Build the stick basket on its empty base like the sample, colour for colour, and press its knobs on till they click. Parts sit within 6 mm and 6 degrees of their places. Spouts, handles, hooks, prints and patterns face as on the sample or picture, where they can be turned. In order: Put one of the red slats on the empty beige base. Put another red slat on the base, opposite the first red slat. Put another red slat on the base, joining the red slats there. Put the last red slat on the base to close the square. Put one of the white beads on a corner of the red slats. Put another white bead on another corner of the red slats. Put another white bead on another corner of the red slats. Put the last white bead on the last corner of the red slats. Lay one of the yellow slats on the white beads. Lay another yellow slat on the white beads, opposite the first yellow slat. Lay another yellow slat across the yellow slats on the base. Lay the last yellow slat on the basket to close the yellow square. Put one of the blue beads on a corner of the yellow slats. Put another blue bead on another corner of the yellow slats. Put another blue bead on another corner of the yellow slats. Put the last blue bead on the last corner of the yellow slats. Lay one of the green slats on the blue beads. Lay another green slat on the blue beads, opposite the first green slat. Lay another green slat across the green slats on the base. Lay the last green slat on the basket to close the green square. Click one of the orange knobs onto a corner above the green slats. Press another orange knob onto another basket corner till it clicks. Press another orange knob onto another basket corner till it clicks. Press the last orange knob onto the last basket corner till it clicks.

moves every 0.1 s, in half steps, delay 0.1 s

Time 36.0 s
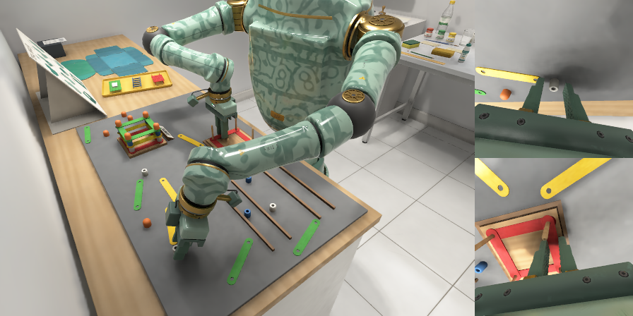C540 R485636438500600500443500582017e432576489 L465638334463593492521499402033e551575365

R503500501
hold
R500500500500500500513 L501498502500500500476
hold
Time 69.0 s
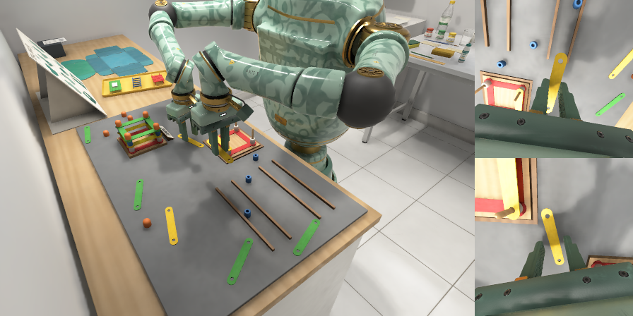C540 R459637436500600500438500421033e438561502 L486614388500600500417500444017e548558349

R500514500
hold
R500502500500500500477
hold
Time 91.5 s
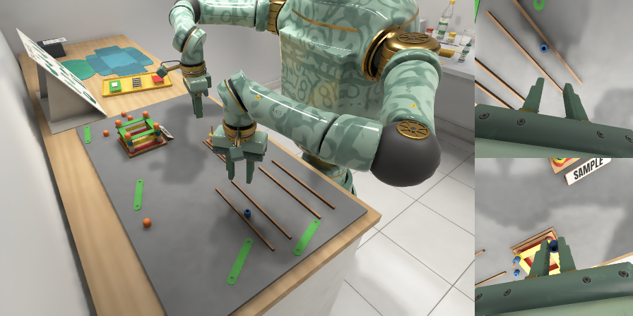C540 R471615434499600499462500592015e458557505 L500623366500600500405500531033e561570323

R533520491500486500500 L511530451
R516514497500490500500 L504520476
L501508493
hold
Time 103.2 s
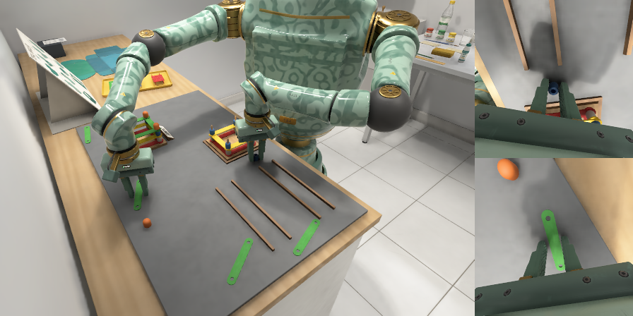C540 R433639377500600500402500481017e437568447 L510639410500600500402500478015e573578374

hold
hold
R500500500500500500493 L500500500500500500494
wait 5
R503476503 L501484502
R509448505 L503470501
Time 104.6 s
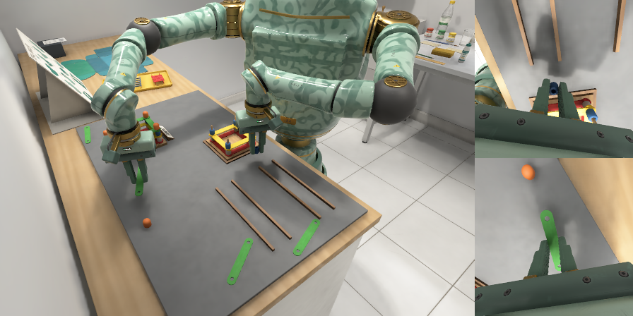C540 R438623379500600499402500481017e433557452 L511629410499600500402499479015e574570373

R578452541 L522452501
R585464542 L529454502499504498500
R591476544 L536460501499504498500
R589486545 L540468501502504499500
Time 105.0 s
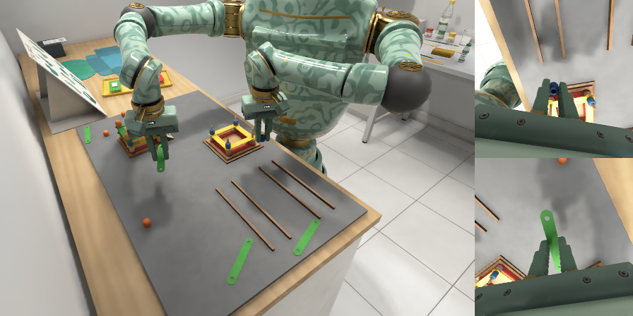C540 R454614388500600499402499481017e431552456 L516619410500600500402499482015e578562371

R587494546 L545476502502504499500
R583496543 L547482501500504500500
R572498537 L542490501499504498500
R556500527 L531496501499504498500
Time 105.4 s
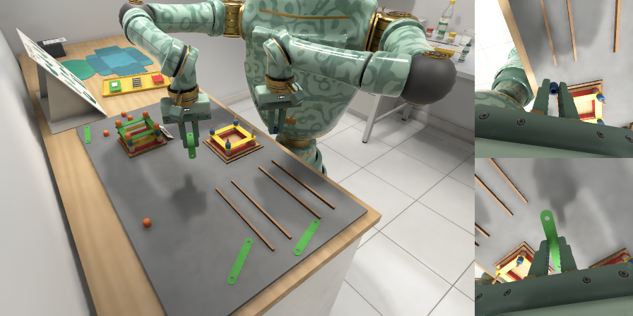C540 R472613397500600500402499481017e431551456 L526615410499600500401499485015e586559369

R531500515 L518500501
R511500506 L507500501
hold
hold
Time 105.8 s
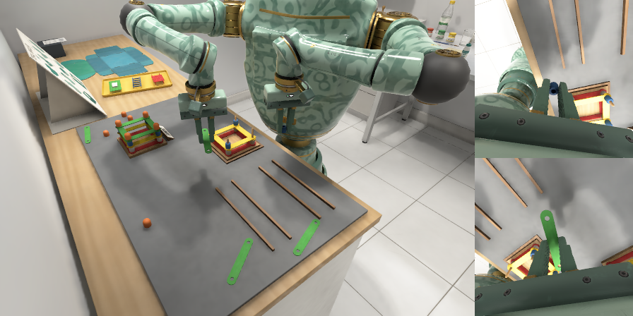C540 R477613399500600500402500481017e431551455 L529614410500600500401500486015e588559368

B500500499
B498495489
B493488472
B489482455
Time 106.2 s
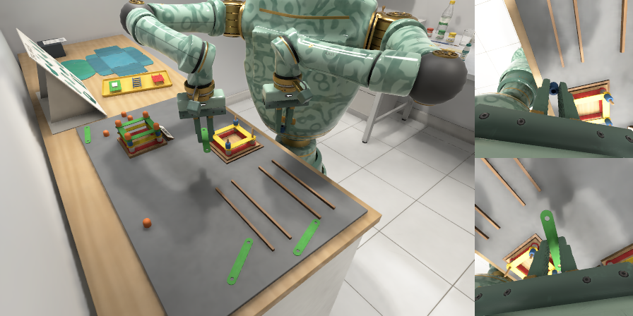C540 R473613404500600501401500484017e429551462 L525615412500600500401500490015e582559369

B487479447
B488480451
B492485465
B496493484
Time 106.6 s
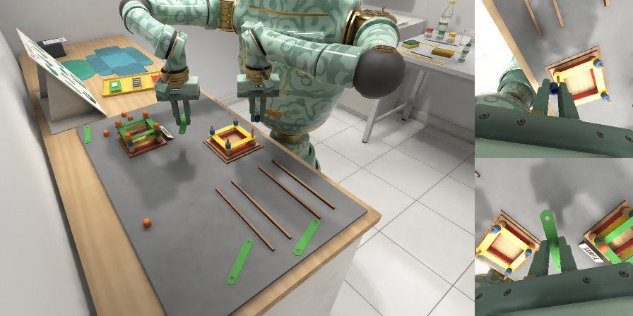C540 R457613425500600499400500498017e421552488 L509614427500600499400500503015e560559375

hold
hold
hold
hold
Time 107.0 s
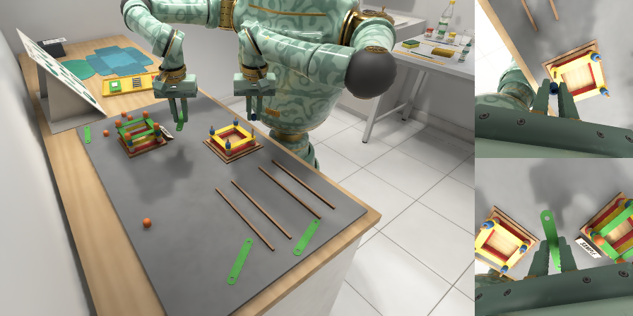C540 R457613425500600500400500499017e421551489 L509614427500600500400500504015e560559376

L498524501
L497548499
L497548499
L498536501
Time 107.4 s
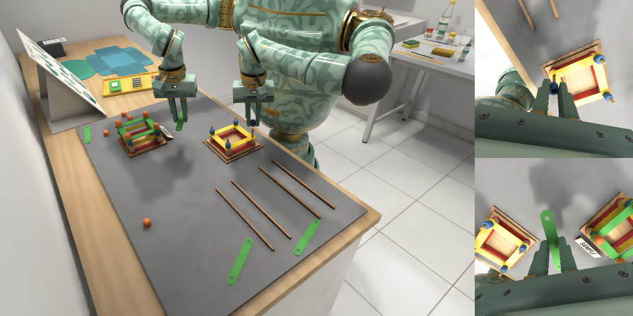C540 R457613425500600500400500499017e421551489 L509622427500600500400500504015e559565376

L500538500
L502544499
L502532499
L501514502498500501515
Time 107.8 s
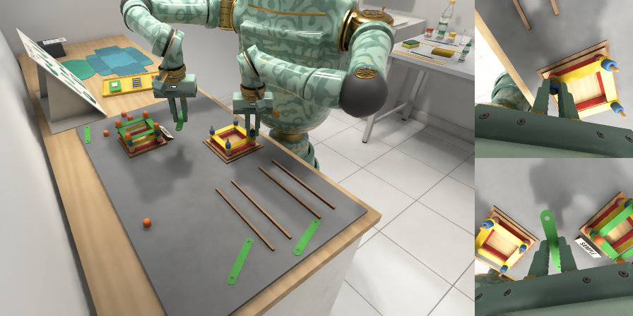C540 R457613426500600500400500499017e421551489 L509630427500600500400500504015e560571376

hold
hold
hold
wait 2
R509498500500494500500 L502472495
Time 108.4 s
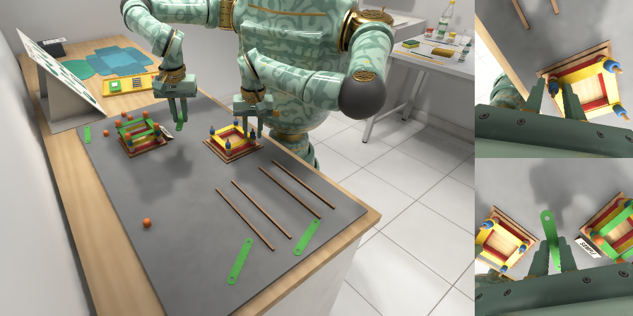C540 R457613426500600500400500499017e421551489 L509630427500600499400500504030e559571376

R520500500500488500500 L506448484
R530498497500482500500 L516448449500506500500
R534500498500482500500 L527466415502514499503e580494477
R536500497500482500500 L535482394502518499500e594512479
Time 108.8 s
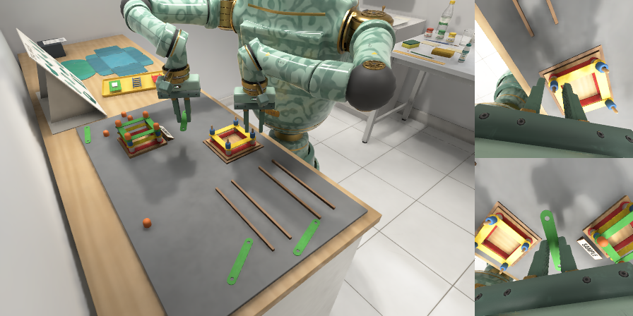C540 R461613425500600500401500489017e423551486 L511622420500600499400500507030e569565373

R537500499500480500500 L536492391500520500500
R535500499500480500500 L534496392500522500500
R537500499500482500500 L534498392500522500500
R536502497500482500500 L535500389498522501500
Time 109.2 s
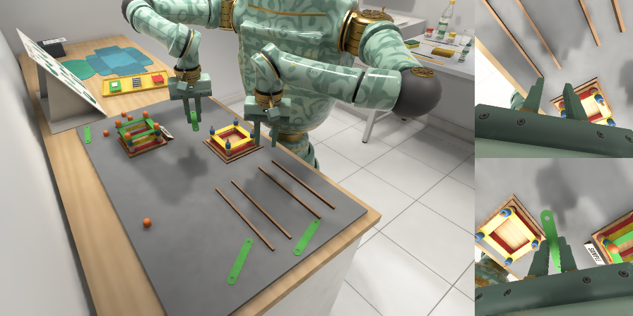C540 R468613425500600500403500475017e425551482 L518620397500600501402500522033e587569371

R536502497500480500500 L535504389497522499500
R534504498499480498500 L534504392497520499500
R535504499499482498500 L532504393500520500500
R535506499500482500500 L533506390500522500500
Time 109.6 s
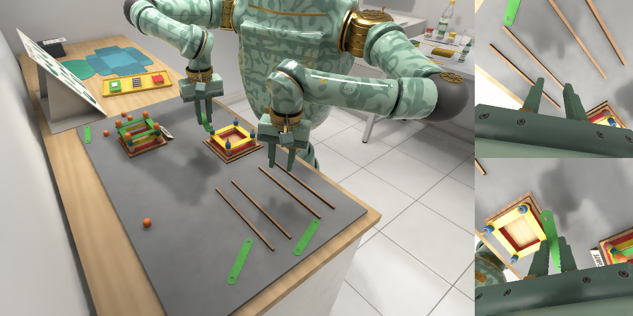C540 R476614424500600500407500462017e428551477 L525621373500600500407500537033e598571372

R534508498500482500500 L533510390498522501500
R531512497500482500500 L531514396498522501500
R528514498500482500500 L528520403498520501500
R520514500500482500500 L522526424498520501500
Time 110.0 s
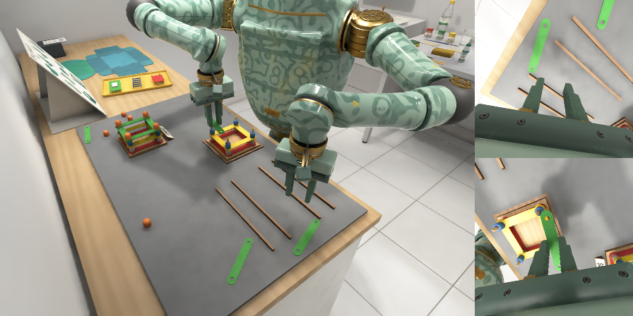C540 R483616423500600500413500450017e431552473 L532623350501600501414500551033e600575372

R511514499498484501500 L516530449498518501500
R504508500498490501500 L506520475
L499508494
hold
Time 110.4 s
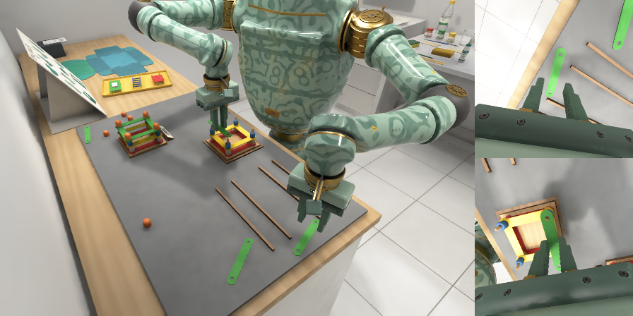C540 R485619423499600499419499442017e432552472 L536628341500600501420500559033e600577373

R501500502
R501500502
hold
R499504503501500497500 L499512503
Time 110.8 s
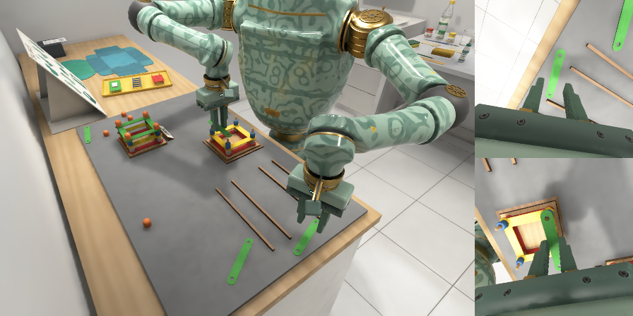C540 R485619423499600499419499442017e432553472 L535628341500600500419500559033e600577373

R500512504 L497536503498502501500
R500520504 L499550503
R501522502500502500500 L499550503
R501520502 L501536502
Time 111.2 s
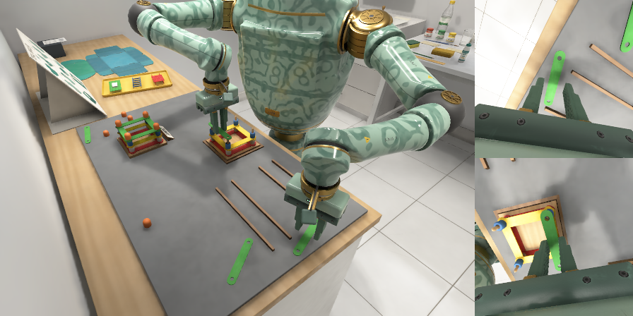C540 R485622424501600500418500442017e431555472 L535637341500600500420500560033e600582374

R501518502 L501520502
R500514500 L500508500
R500508500
R500504500
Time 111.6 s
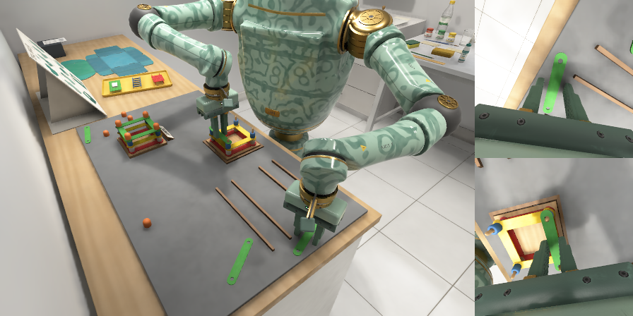C540 R485625424501600500418500443017e431557472 L535640341500600500420500560033e599583374

hold
hold
R501500502500500500513 L500500500500500500477
hold
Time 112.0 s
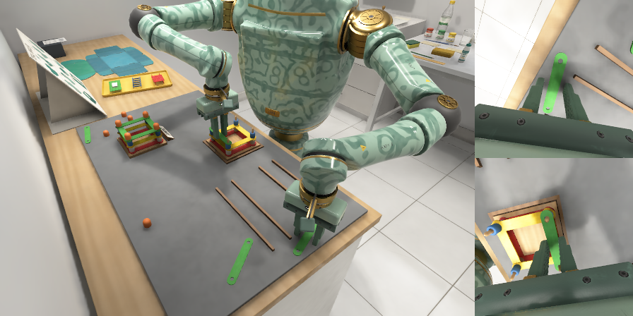C540 R485626424501600500418500443030e431557472 L535640341501600500420501560017e599583374

hold
L501500502
L501500502500500500492
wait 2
R488476503 L501472502
R470456507 L501442502500498500500
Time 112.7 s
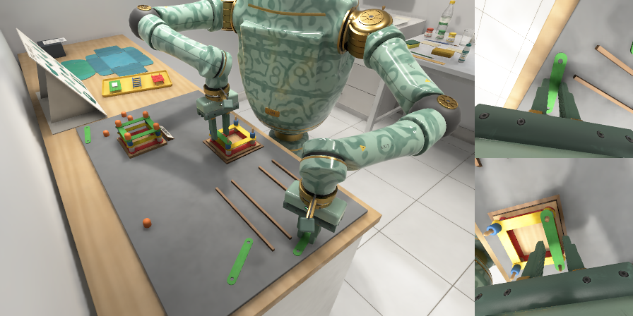C540 R484625424501600500418501443030e431556473 L535640342501600500420501560017e599582374

R440452514 L500414504500490500500
R415464521500502500503 L500402509500480500500
R398476522500504500500 L494400520500472500500
R394486524500506500500 L488412536502470499500
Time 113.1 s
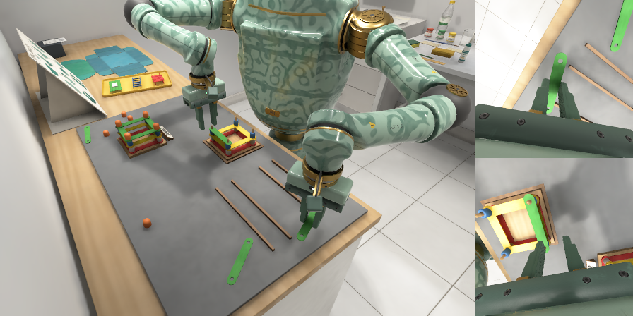C540 R470617427501600499418500443033e423551485 L535622343500600499414500551017e600573372

R394492524501506502500 L479446565502468499500
R394494524501504502500 L470480588502468499500
R394498524501504502500 L467498601502468499500
R394498524501506502500 L466502604502468499500
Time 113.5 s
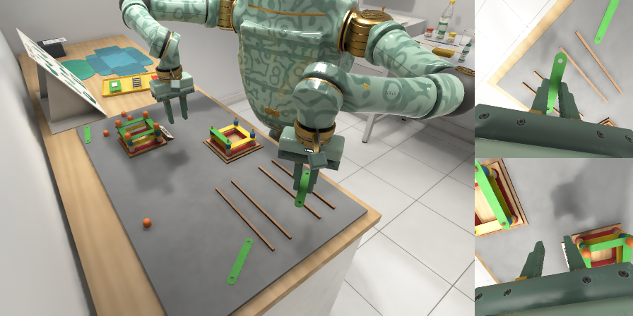C540 R448615432501600499416500446033e417550499 L530612357500600499405500530017e599567371

R396498523501506502500 L464502604501468502500
R396498523500504500500 L464502604503468501500
R395500526500504500500 L464502604502468499500
R394500524501506502500 L464502604502468499500
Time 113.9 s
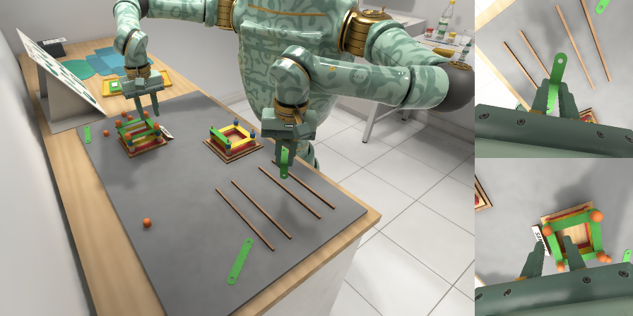C540 R426615436501600500414501449033e415551509 L522613379500600500400500507017e592564371

R394500524 L464504604502468499500
R396500523501504502500 L466504604501468502500
R396500523501506502500 L466504604501468502500
R396504523 L463504603502468499500
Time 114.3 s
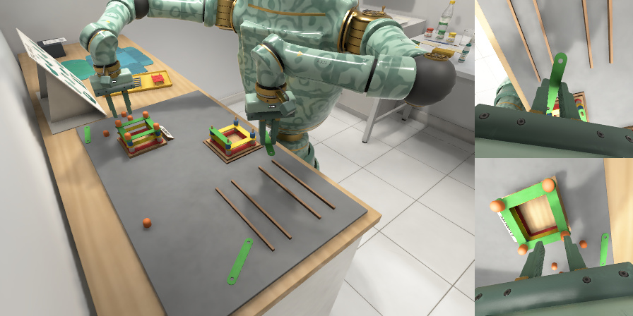C540 R403615441501600500412501452033e414551513 L515614400500600499401500484017e579559371

R396510523499504503500 L463506603502468499500
R398516522499504503500 L465508602500468500500
R404524520501506502500 L468512598501468502500
R413534518501506502500 L469514591501470502500
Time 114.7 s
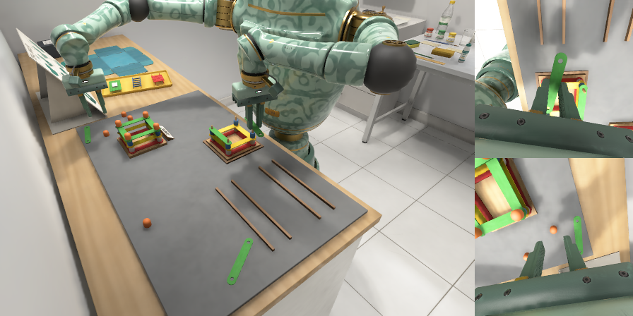C540 R381618446501600500410501455033e414554509 L507615422500600499408500461017e560554376

R438544513 L475520575503470501500e431502532
R464546508499504503500 L481524555503474501500e450510525
R486528502 L491516528501484502500e474510514
L498504510
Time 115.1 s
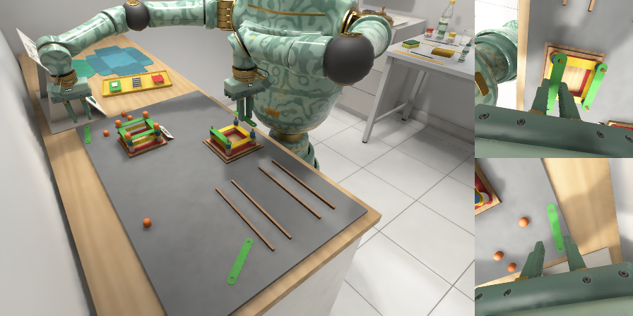C540 R369627449501600500409500459033e415560504 L503620436500600500417500444017e549554381

hold
R502500499
R500504500 L500502500
R501526497 L501508502
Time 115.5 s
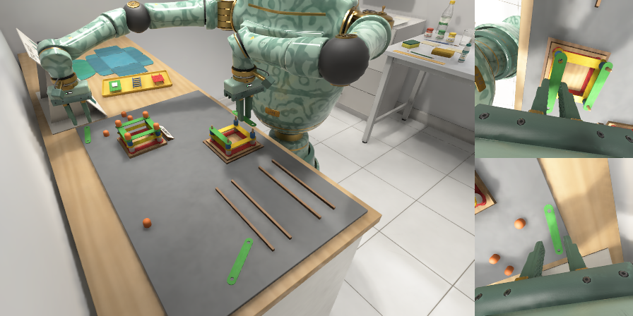C540 R369627449500600500409500459033e415560504 L502620436500600500418499443017e549555381

R504546494 L503516503501500497500
R502552495 L503520501
R499544498 L500522500
R500528500 L501520502
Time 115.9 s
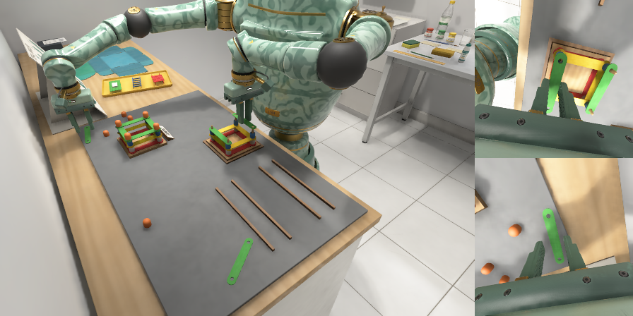C540 R369636448500600500409500459033e416566501 L503623436501600500418501443017e548558381

R503512501 L503516501
L502510499
R501502502 L502506499
L500502500
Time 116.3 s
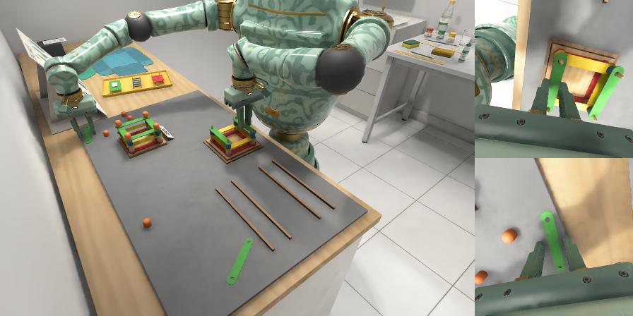C540 R369639448500600500409500459033e416567501 L503626436501600500418501443017e548560381

hold
R500502500503498501477 L500500500500502500513
hold
R501502502500500500500
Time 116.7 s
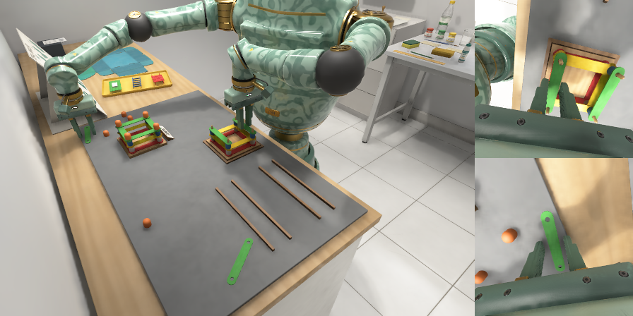C540 R369639448500600501409500458017e416567500 L503627436501600500417501444030e548560381

hold
hold
R500502500500500500493 L501498502
hold
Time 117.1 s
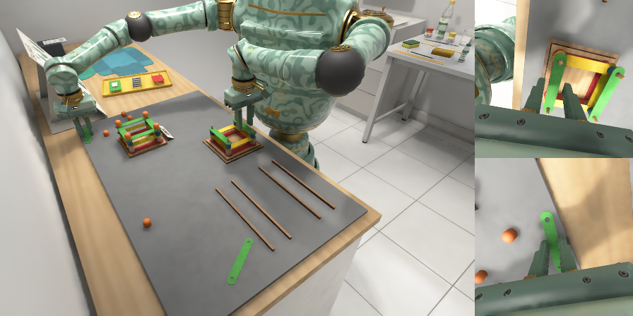C540 R369639448500600500409500458017e416567501 L503627436501600500418501443030e548560381

hold
hold
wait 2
R504474500 L500492500
R513444500500502500500 L502482499
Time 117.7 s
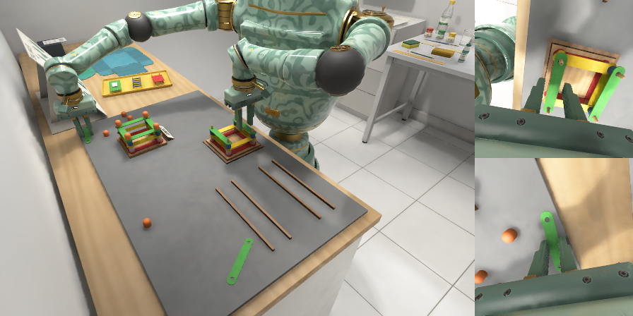C540 R370637447500600500409500458017e416566501 L503626436501600500417501444030e548560381

R534418498500510500500 L505472496
R557414496500518500500 L506470493501500502503
R579426495500524500500 L507472486
R595444492501526497500 L511476480
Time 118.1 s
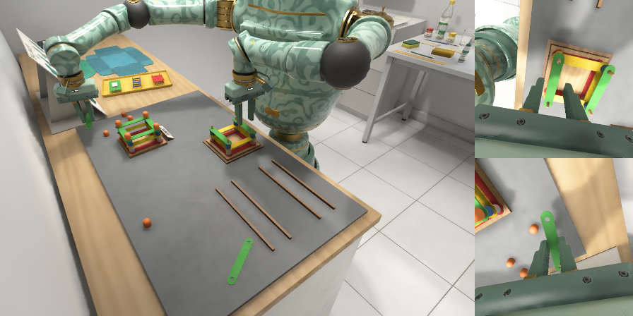C540 R380621447499600500405499469017e414555511 L504621434500600501418500443033e551555380

R606462491501526497500 L511478475
R612474491499528498500 L513482474
R615484492499528498500 L514486474
R617492491501528497500 L514488472
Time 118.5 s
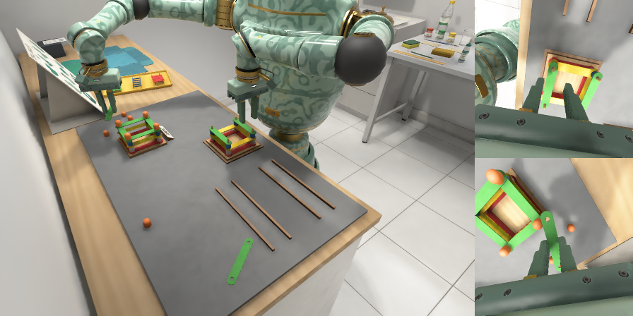C540 R403615445499600500401499488017e414552517 L506617429500600501417500444033e557553377

R616498489502528499500 L513490470
R616500489499528498500 L515492469
R615500492499528498500 L515492469
R615500492499528498500e504496470 L515492471
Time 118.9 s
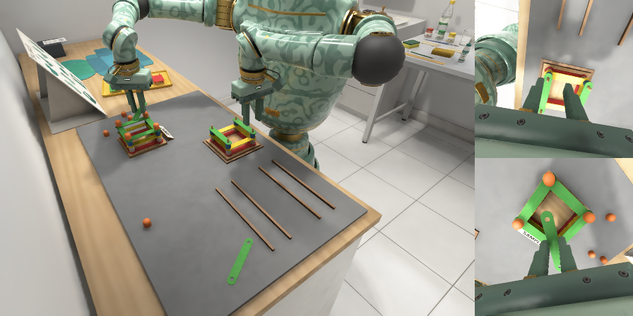C540 R427615443499600500400499508017e414552514 L509615422500600501418500443033e563552375

R617500491501528497500 L515494471498500501500
R617500491501528497500 L515496469
R616500489499528498500 L515496469
R616500489499528498500 L515496469
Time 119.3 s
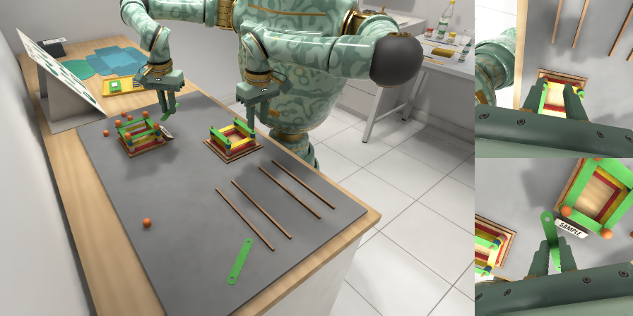C540 R451615441500600500404500528017e416552504 L512614416500600500418500443033e570552373

R617500491500528500500 L515498469
R615500492500528500500 L515498469
R610500491499526498500 L514498472
R604500492501526497500 L513498474
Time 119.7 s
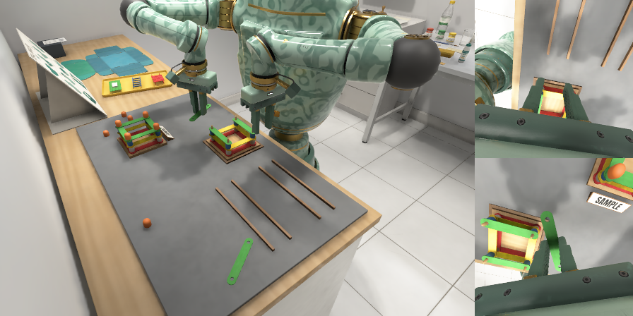C540 R474615439499600500412500547017e421554488 L515614409500600500417500444033e577553372

R589498492499526498500 L510500478
R568498495499524498500 L510500482
R539500498499514498500 L505498491
L501498497
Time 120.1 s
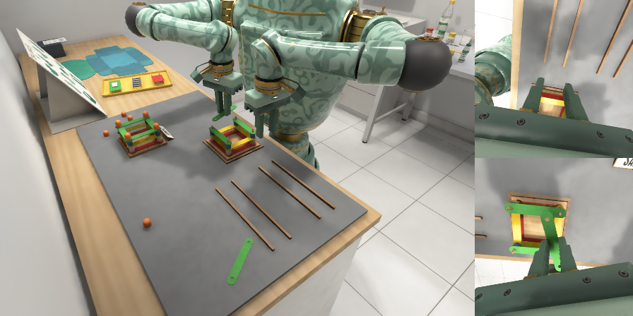C540 R489615438500600500420500560017e427557477 L517614405500600500418500443033e580554371

hold
hold
B500501499
B501506490
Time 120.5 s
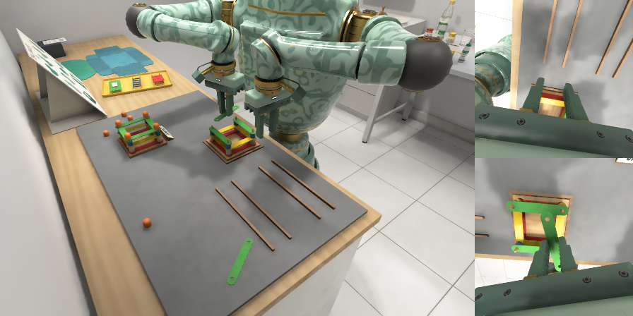C540 R489615438501600500420501560017e428557477 L516614405500600500417500444033e580554371

B503515474
B505524457
B506532444
B507536436
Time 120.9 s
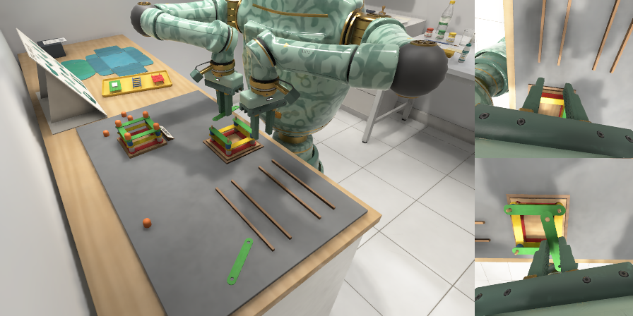C540 R488615438500600500427501569017e432557484 L512614403500600500412500453033e571554362

B508537434
B507533440
B506527452
B503518468
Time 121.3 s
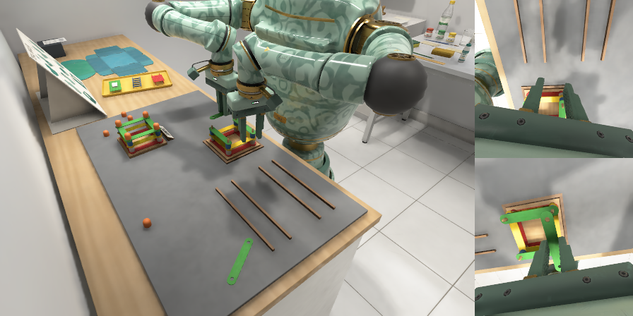C540 R487615439500600500440501580017e439557494 L504614400500600500405500469033e556554349

B501508486
hold
hold
hold
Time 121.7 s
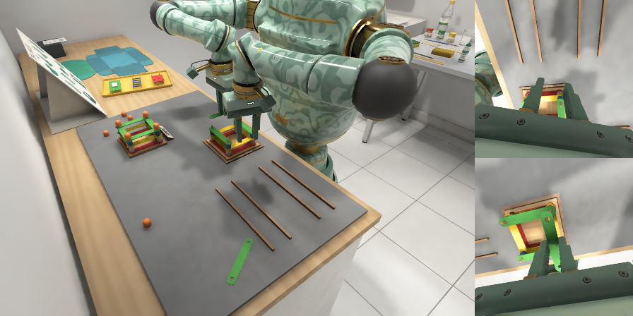C540 R487615439500600499443501582017e441557495 L503614400500600500404500472033e554554348

hold
hold
hold
R501500502 L499500474500508500500
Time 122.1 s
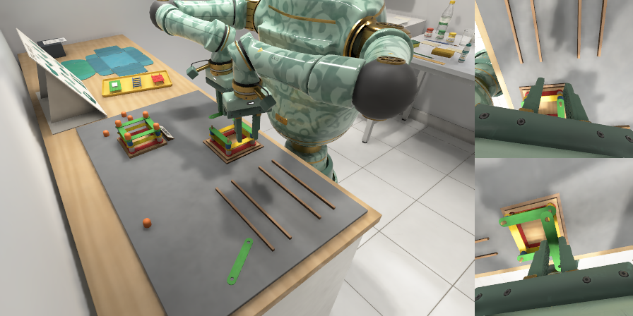C540 R487615439500600499442501582017e441557495 L503614400500600500404500471033e554554348

R501502502 L497500446500516500500
R503504501 L495500421500522500500
R501504502 L493500407500524500500
R501504502 L492502400500524500500
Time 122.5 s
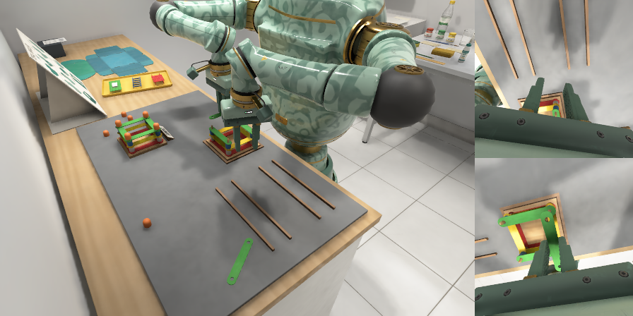C540 R487616440500600499442501582017e441557495 L502614385500600500401500486033e562557344

R500504500 L494502400498524501500
R500504500 L494504400498524501500
R501504502 L492506400498526501500
R501504502 L491510399498526501500
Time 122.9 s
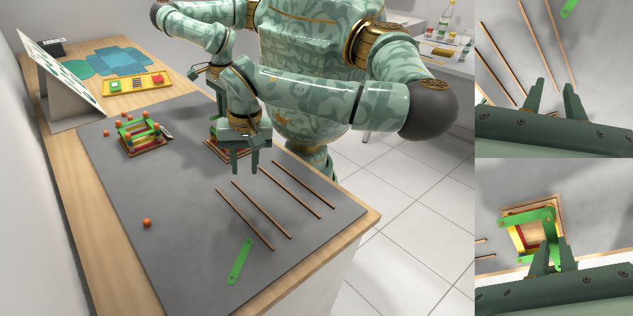C540 R487617440500600499442501582017e441558495 L501615363500600500400500504033e570562343

R501504502 L491512399498524501500
R500504500 L492516400498524501500
R500506500 L491520403499524503500
R501506502 L492528409499524503500
